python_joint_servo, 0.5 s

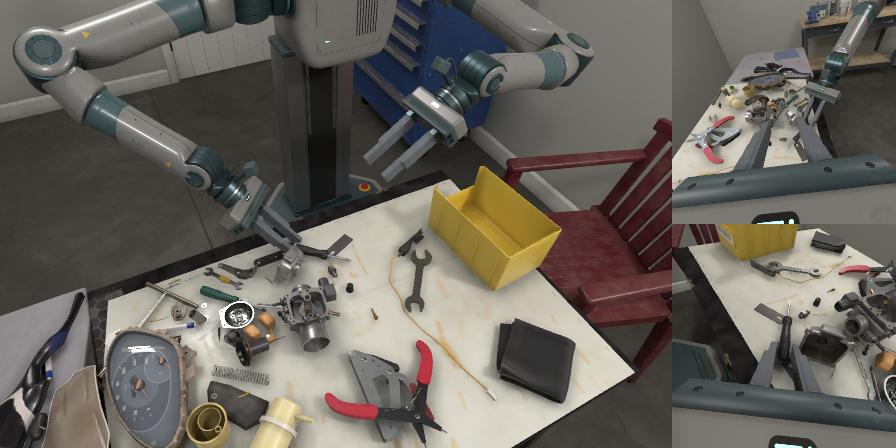R joints 78 82 -117 125 59 -15 5, 483 -327 22, 47 53 -70, 75 -66 0, 27. L joints 71 24 -73 112 -100 45 -3, 549 -157 242, 7 -86 -50, -100 -8 0, 49. Torso joints 651. Camera 1120 -538 815, -60 30 -74, 44 90 1
right.servo_j([1.365, 1.439, -2.039, 2.179, 1.037, -0.262, 0.091])
right.gripper.move(0.027)
left.servo_j([1.244, 0.427, -1.271, 1.949, -1.750, 0.778, -0.053])
left.gripper.move(0.049)
torso.move(0.651)

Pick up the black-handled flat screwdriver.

right.servo_j([1.380, 1.439, -2.054, 2.172, 1.085, -0.257, 0.040])
right.gripper.move(0.000)
